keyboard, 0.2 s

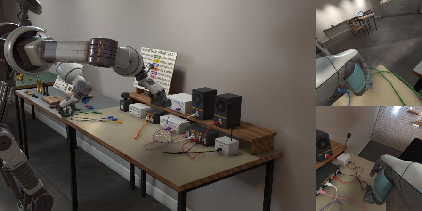R 10 534 1968, 21 97 15, 58 0 -82, 20, tips 24 30 133, 25 86 135, 9 54 93. L -616 764 2553, -7 98 19, 95 1 31, 0, tips 24 -48 134, 28 -64 137, 9 -56 79. Base. Camera 1571, 0 26 97, 100 0 0

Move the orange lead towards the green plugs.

R> x1 L> z12 thumb -1 22 5 index -4 -25 5 middle 0 0 8
